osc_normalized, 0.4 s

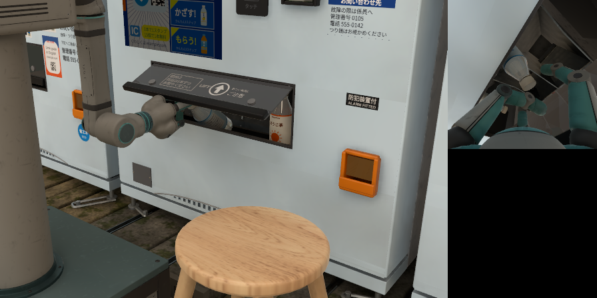R 624 33 128, 100 0 -2, 2 10 99, 74, tips 0 35 123, 46 27 179, -45 26 179. Camera -498 -971 553, 74 58 -35, 62 -79 0

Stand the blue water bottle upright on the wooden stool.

[-0.178, 0.005, 0.042, -0.757, 0.081, 0.036, 0.19, 0.000, 0.000, 0.000, 0.000, 0.000, 0.000, -0.003, 0.001, 0.008]
